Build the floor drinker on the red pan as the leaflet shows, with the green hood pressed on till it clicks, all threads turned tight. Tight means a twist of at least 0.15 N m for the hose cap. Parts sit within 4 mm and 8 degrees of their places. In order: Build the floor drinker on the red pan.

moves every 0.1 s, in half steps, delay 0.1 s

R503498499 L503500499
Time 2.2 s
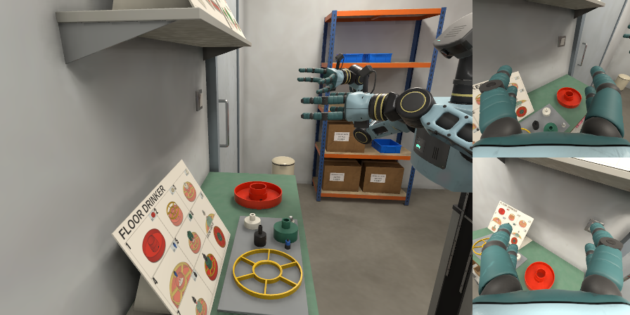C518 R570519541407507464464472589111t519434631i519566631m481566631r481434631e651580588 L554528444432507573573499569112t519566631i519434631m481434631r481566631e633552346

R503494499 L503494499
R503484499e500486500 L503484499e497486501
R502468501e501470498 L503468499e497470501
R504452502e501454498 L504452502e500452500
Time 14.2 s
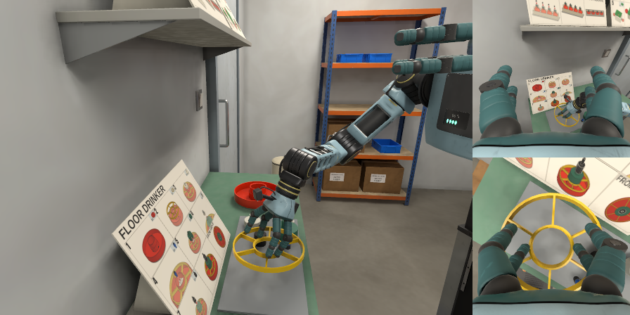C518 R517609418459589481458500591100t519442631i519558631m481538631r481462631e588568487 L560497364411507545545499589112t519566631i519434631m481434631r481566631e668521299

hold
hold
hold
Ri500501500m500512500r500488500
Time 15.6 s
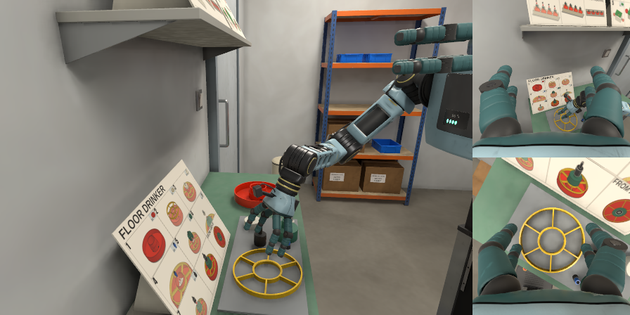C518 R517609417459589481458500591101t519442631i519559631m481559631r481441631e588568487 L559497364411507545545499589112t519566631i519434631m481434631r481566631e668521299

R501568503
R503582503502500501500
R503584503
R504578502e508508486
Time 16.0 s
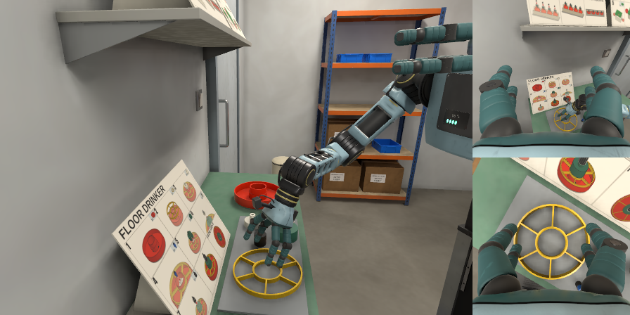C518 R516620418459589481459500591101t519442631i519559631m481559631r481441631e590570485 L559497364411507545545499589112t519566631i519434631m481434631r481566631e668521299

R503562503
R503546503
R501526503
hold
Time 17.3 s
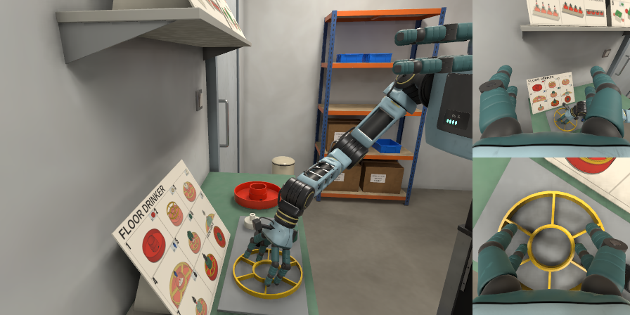C518 R517631418459589481458500591101t519442631i519559631m481547631r481453631e591571483 L560497364411507545545499589112t519566631i519434631m481434631r481566631e668521299

R501500503m500491499r500513499
Rm500489499
Rm500486500r500512500
Rm500484501
Rm500483501r500512501
Rm500484501
Rm500483501r500513502
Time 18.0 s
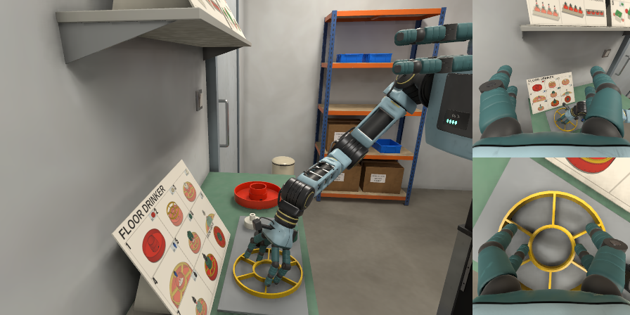C518 R517632418459589481458500591101t519442631i519559631m481545631r481455631e591571483 L560497364411507545545499589112t519566631i519434631m481434631r481566631e668521299

R502488501
R502466501
R500436500
R502404501
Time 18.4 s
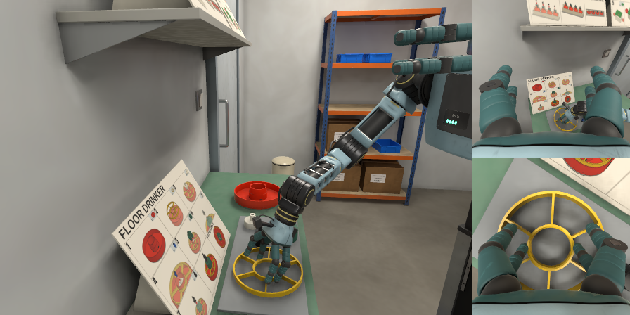C518 R517627418459589481458500591101t519442631i519559631m481544632r481453632e591571484 L559497364411507545545499589112t519566631i519434631m481434631r481566631e668521299

R501394503
R501402503e479480513
R501428503
R501460503
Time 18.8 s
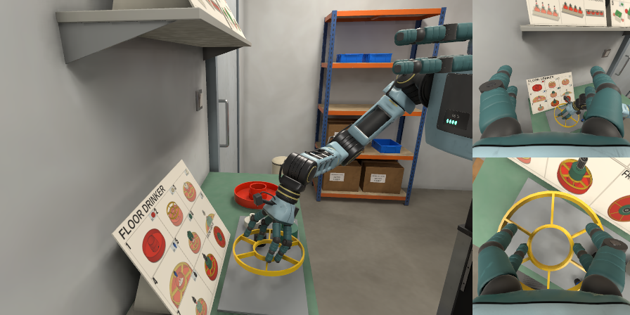C518 R517611418459589481458500591101t519442631i519559631m481544632r481453632e588568487 L560497364411507545545499589112t519566631i519434631m481434631r481566631e668521299

hold
hold
hold
hold
R502498531500504500500
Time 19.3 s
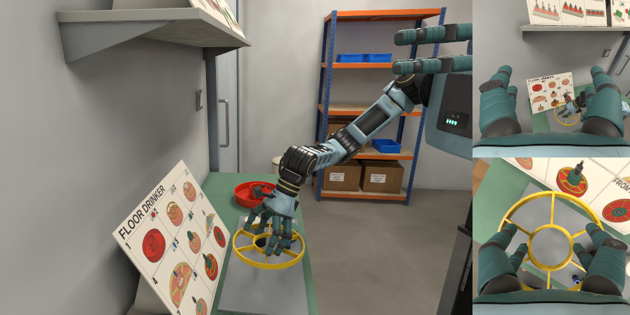C518 R517609418459589481458500591101t519442631i519559631m481544632r481453632e588568487 L559497364411507545545499589112t519566631i519434631m481434631r481566631e668521299

R503500564500510500500
R504502602500516500500
R504502623500522500500
R505502637500526500500e531498589
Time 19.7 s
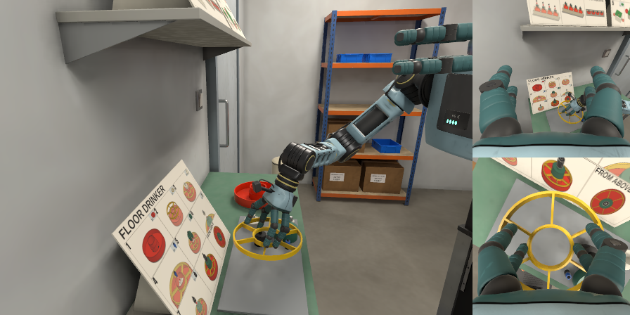C518 R517609431457589485466500594101t519442631i519559631m481544632r481453632e591569497 L559497364411507545545499589112t519566631i519434631m481434631r481566631e668521299

R505500641500528500500e533492590
R504500643500530500500e535486587
R504500643500532500500e538484579
R502500642501534498500e539480573
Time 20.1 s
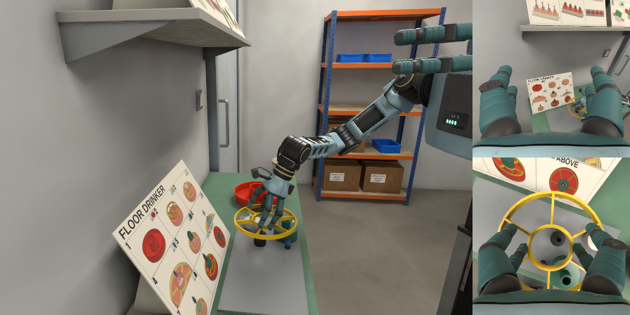C518 R517610455455589491482500598101t519442631i519559631m481544632r481453632e598567512 L559497364411507545545499589112t519566631i519434631m481434631r481566631e668521299

R505500641501536498500e538478568
R505500641501536498500e537476566
R505500641502536501500e537472561
R505500641502536501500
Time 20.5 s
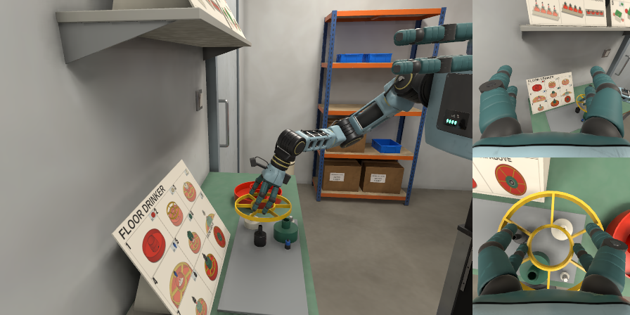C518 R518610479455589500502501600101t519442631i519559631m481544632r481453632e604563524 L559497364411507545545499589112t519566631i519434631m481434631r481566631e668521299

R503502640502536501500
R505504641501534498500
R505504641501534498500
R505504641500532500500e527466540
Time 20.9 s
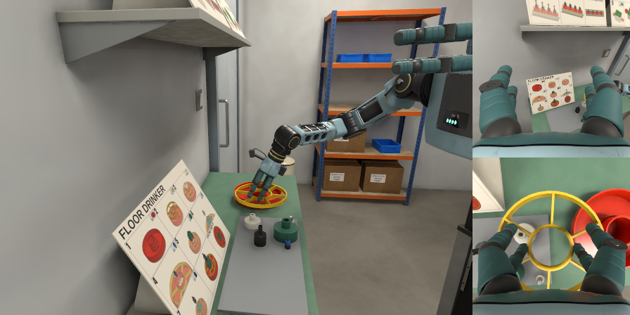C518 R518611503456590509523501597101t519442631i519559631m481544632r481453632e610558532 L559497364411507545545499589112t519566631i519434631m481434631r481566631e668521299

R504506639502530501500e522466535
R505508637502528501500e518468529
R505508632502526501500e514474523
R506508613500522500500e511480515
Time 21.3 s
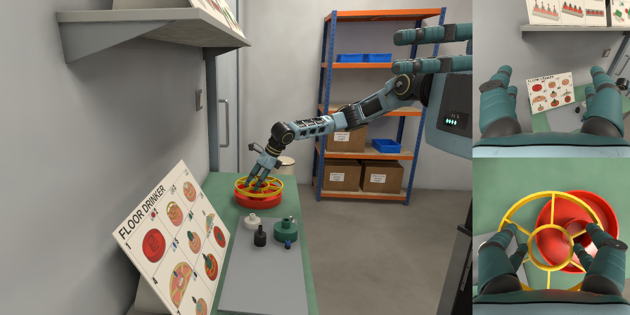C518 R518612526459589516538501592101t519442631i519559631m481544632r481453632e614553538 L559497364411507545545499589112t519566631i519434631m481434631r481566631e668521299

R504506588502516501500e506486511
R503504554
hold
hold
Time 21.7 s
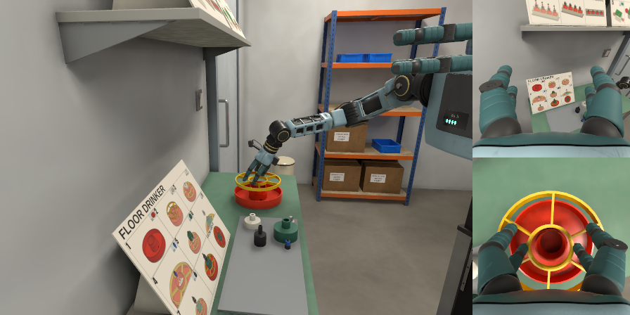C518 R518614538459589520545501589101t519442631i519559631m481544632r481453632e615551539 L559497364411507545545499589112t519566631i519434631m481434631r481566631e667521299

hold
R504498500
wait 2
R502516496
R503532493
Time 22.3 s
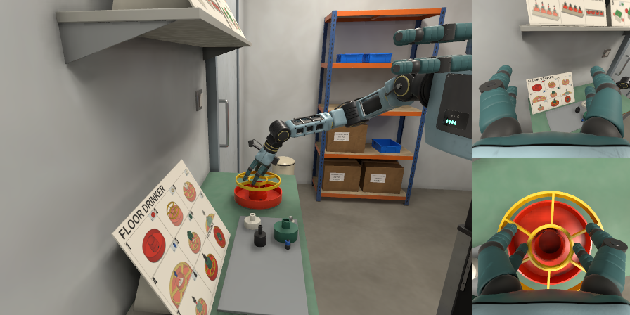C518 R518614538460589520545500589101t519442631i519559631m481544632r481453632e615551540 L559497364411507545545499589112t519566631i519434631m481434631r481566631e667521299

R503542493
R502542496500500500500
R503538499
R503534499
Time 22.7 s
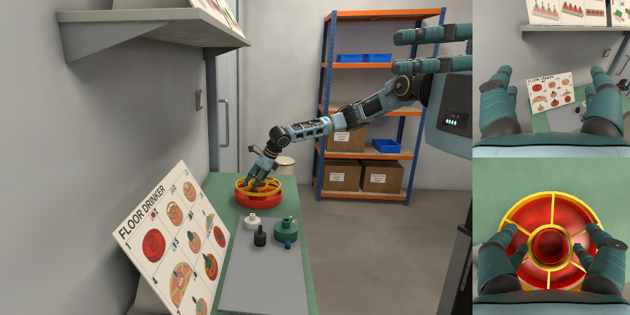C518 R518621537460589520545500589101t519442631i519559631m481544632r481453632e614555537 L559497364411507545545499589112t519566631i519434631m481434631r481566631e667521299

R503522499
hold
hold
hold
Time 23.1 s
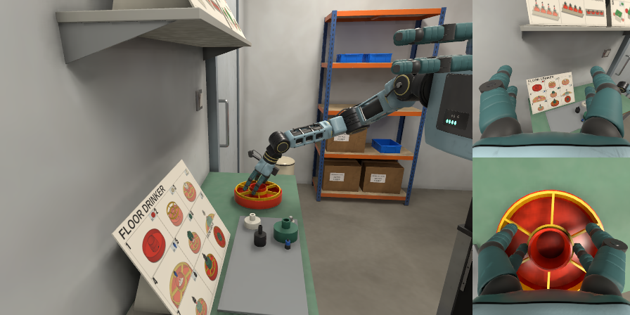C518 R518624537460589520545500589101t519442631i519559631m481544632r481453632e614556536 L559497364411507545545499589112t519566631i519434631m481434631r481566631e667521299

Rm500511500r500491500
Rm500513499r500489499
Rm500516498r500488499
Rm500512498r500489498
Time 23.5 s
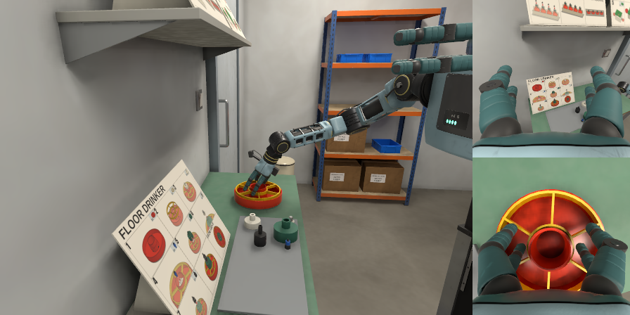C518 R518624537460589520545500589101t519442631i519559631m481555632r481444632e614556536 L559497364411507545545499589112t519566631i519434631m481434631r481566631e667521299

Rm500506499r500496499
Rm500501500
Rr500502500
Rm500498500
hold
Rm500499500
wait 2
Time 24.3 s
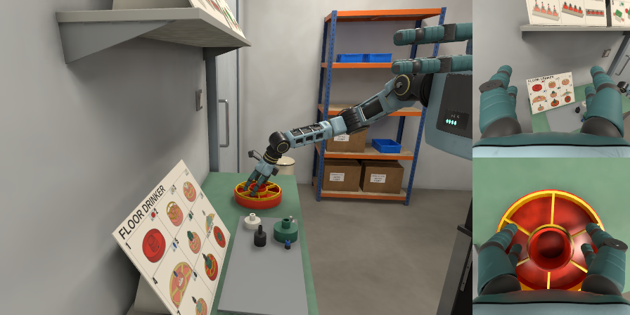C518 R518625537460589520545500589101t519442631i519559631m481559631r481441631e614556536 L559497364411507545545499589112t519566631i519434631m481434631r481566631e667521299

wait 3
R503500499
hold
hold
R503470499t500511500i500487500m500487500r500511500
R503444493500498500500
R498432464500490500500t500511500i500488500m500488500r500511500
R491438429500480500500t500511500i500488500m500488500r500511500
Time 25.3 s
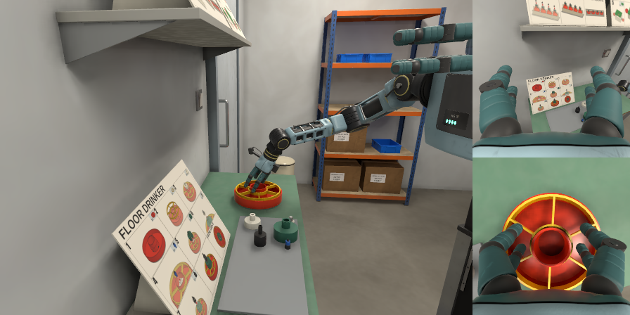C518 R518618536460589519544500590078t519453631i519547631m481547631r481451631e615554538 L559497364411507545545499589112t519566631i519434631m481434631r481566631e667521299

R486456396500470500500t500511500i500488500m500488500r500511500e480500491
R482472379500464500500t500511500i500488500m500488500r500511500e473510482
R481486372498460499500t500511500i500488500m500488500r500511500
R481494370498458499500t500512500i500488500m500488500r500512500
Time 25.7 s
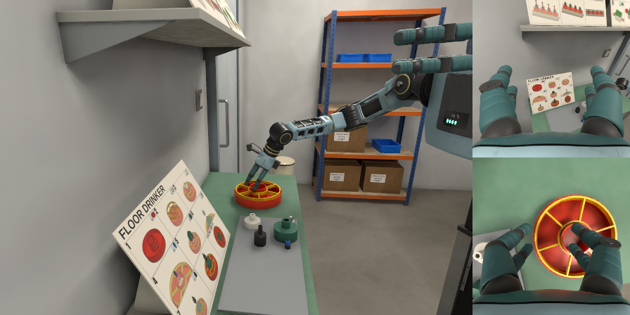C518 R515612517457589512526500597051t519466631i519534631m481534631r481464631e611555535 L559497364411507545545499589112t519566631i519434631m481434631r481566631e667521299

R481498370498458499500t500505500i500494500m500495500r500512500
R483500371500458500500t500506500i500495500m500495500r500505500
R482502373500460500500t500501500i500499500m500499500r500502500
R483504377499464502500t500508498i500489497m500489497r500510497
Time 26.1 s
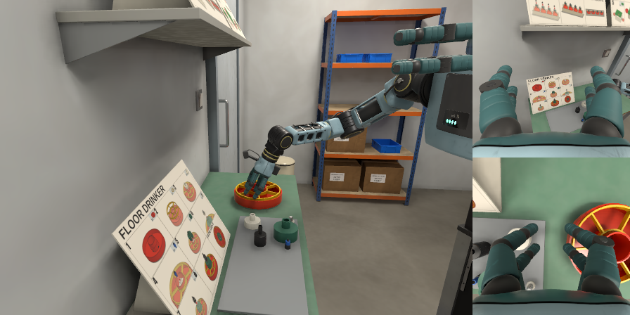C518 R512613495456590502502499600036t519474632i519527631m481527631r481473632e605560528 L559497364411507545545499589112t519566631i519434631m481434631r481566631e667521299

R486504396497472501500t500502500i500499500m500499500r500502500
R491502420497480501500t500508498i500489497m500489497r500512497
R494502452500488500500t500498501i500502501m500502501r500498501
hold
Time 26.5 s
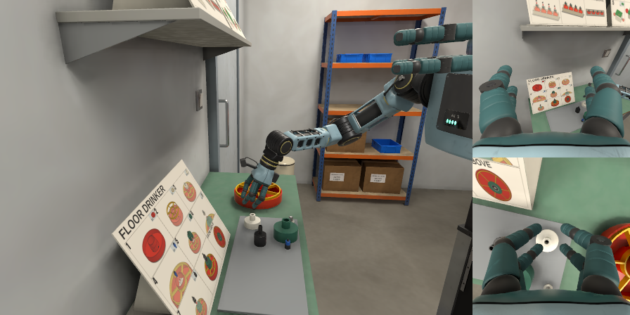C518 R510613480456590495488500599023t519480630i519519630m481519630r481481630e601564521 L559497364411507545545499589112t519566631i519434631m481434631r481566631e667521299

Rt500496501
hold
R502498501
hold
R502512501
